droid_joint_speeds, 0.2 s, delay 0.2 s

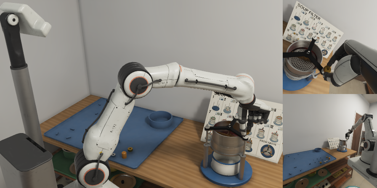R joints 30 23 85 14 49 -58, 697 -263 290, 0 0 -100, 100 1 0, 11, tips 21 42 176, 22 85 178, 9 64 89, -15 61 80, -31 59 73. Torso joints 519. Base. Camera -442 -795 1036, 63 65 -42, 71 -71 -4

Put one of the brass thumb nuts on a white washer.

[0.00, 0.00, 0.05, 0.05, -0.06, -0.03, 1.00, 0.000, 0.000, 0.000, 0.000, 0.000, 0.000, 0.000, 0.000, 0.000, 0.000, 0.000, 0.000, 0.000, 0.000, 0.000, 0.000, 0.000, 0.000, 0.00]
